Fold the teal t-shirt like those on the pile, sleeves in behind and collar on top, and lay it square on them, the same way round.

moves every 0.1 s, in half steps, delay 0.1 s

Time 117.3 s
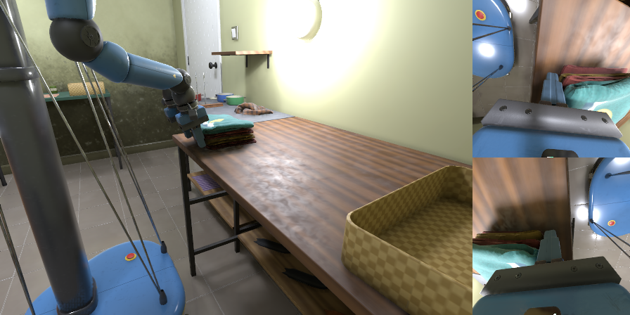C520 R467576480524596513415527455000e415490408 L450576510524596513584472546000e362491511

hold
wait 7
R497500498 L497500498
R492498494 L492500494
R488496492 L489498495
R487496491 L486496496500502500500
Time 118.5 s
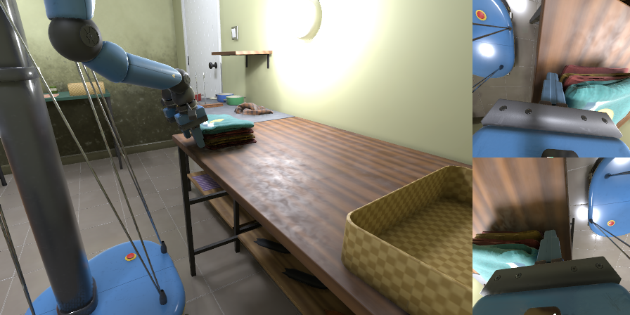C520 R466575479524596513415527454000e415490407 L449576509524596513584472546000e361490511

R487496491 L484494494
R488492489 L484492494
R486490488 L483490496
R486488488501500498510 L481488497499500502510
R488486485499500497508 L481484497499500502508
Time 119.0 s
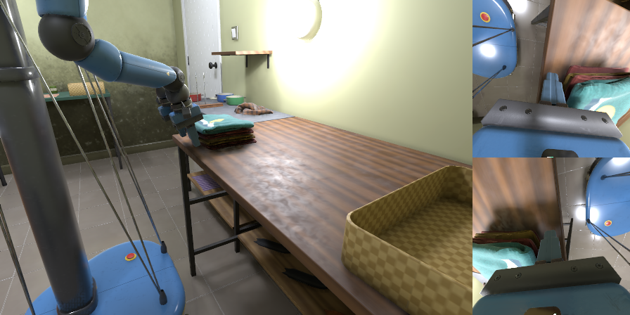C520 R462573477524596513415527455000e413490403 L445573508524596513585472545000e357490512

R488478482498500499515 L481478499500500500515
R488468478 L477468506
R491458475500498500515 L473458511500500500519
R493450471 L470452516
R496446473500500500527 L472448517500500500517
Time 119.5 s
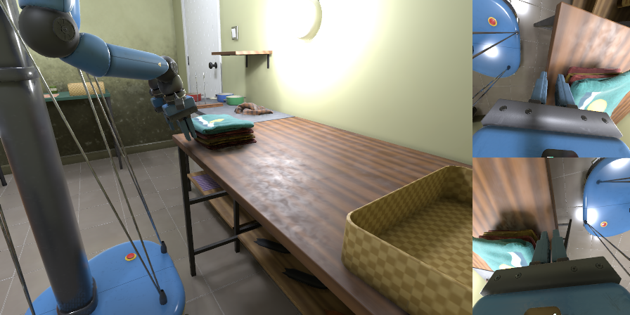C520 R459563470525596513416528454024e408487394 L438563510524596512585473545025e346488513

R499448476 L475448519
R501454477500500500515 L480452520500500500515
R504458476 L482456519
R505458477500500500514 L482460519502500501514
R503460478 L483462518
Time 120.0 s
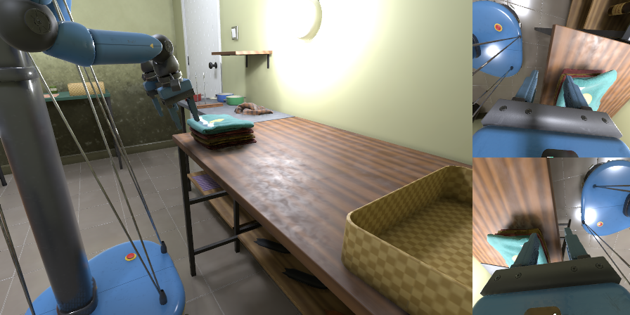C520 R460550463524596513416528454064e402485388 L432550515524596512585473545064e338486511

R503462481500500500512 L483462518500500500512
R505466482 L486464517
R507468483500500500510 L487468516500500500510
R506470484 L487470516
R506474484498502499508 L490472515500500500508
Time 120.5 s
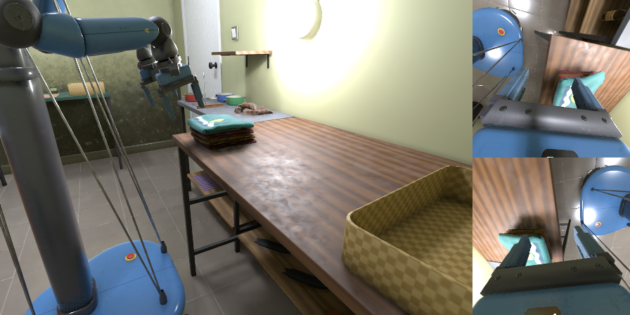C520 R461541458524596514416528454086e398484387 L428541519524596512585473545086e334484509

R506478487 L493476514
R505480489500500500500 L492482512
R504488493 L496490507
hold
hold
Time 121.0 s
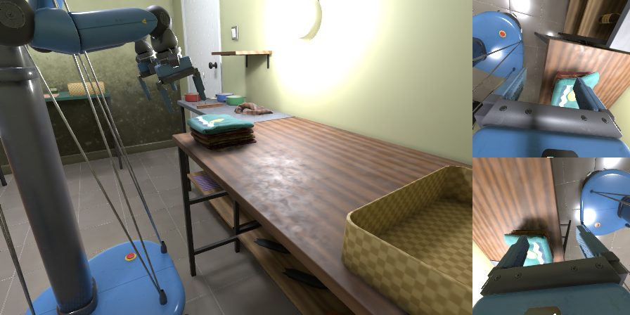C520 R462536455525596513416528454094e395483387 L426536522524596512585473545094e332483506

hold
hold
hold
hold
hold
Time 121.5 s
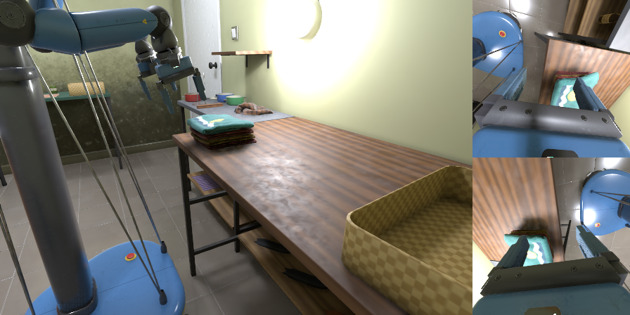C520 R462536456525596513416528454094e395483387 L426536522524596512585473545094e333483506

hold
hold
hold
hold
hold
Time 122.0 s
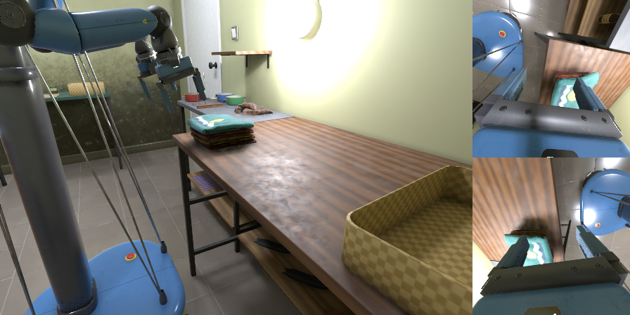C520 R462536456525596513416528454094e395483387 L426536522524596512585473545094e333483506

done
